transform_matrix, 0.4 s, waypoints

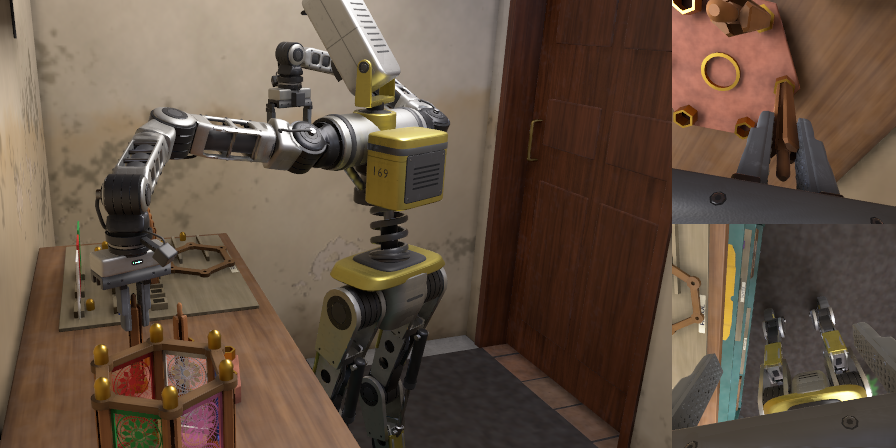R 341 9 331, 0 0 -100, 0 -100 0, 110. L -113 708 162, 0 0 -100, 6 100 0, 18. Base. Camera -1016 1147 633, 68 -67 -30, -69 -72 3
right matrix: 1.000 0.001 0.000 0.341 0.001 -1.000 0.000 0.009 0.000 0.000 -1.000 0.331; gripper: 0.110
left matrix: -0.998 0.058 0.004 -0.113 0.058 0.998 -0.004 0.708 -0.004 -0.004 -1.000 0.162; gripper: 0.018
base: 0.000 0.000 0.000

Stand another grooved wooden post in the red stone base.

left matrix: -0.998 0.058 0.002 -0.112 0.058 0.998 -0.002 0.708 -0.002 -0.002 -1.000 0.158; gripper: 0.000
